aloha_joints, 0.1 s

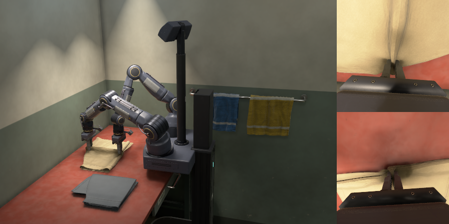R joints -28 57 -3 109 -35 28 60, 388 -11 855, 0 0 -100, 0 100 0, 7. L joints -21 77 -7 52 -14 58 28, 605 -11 854, 0 0 -100, 0 100 0, 11. Torso joints 583. Base. Camera -479 1758 1768, 27 -91 -32, -96 -28 -2
[-0.375, 1.351, -0.126, 0.912, -0.243, 1.007, 0.482, 0.10, -0.496, 0.993, -0.045, 1.894, -0.612, 0.493, 1.044, 0.06, 0.583, 0.000, 0.000, 0.000]

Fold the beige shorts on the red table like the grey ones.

[-0.390, 1.299, -0.124, 0.924, -0.239, 1.051, 0.481, 0.05, -0.495, 0.917, -0.014, 1.906, -0.583, 0.563, 1.019, 0.07, 0.583, 0.000, 0.000, 0.000]
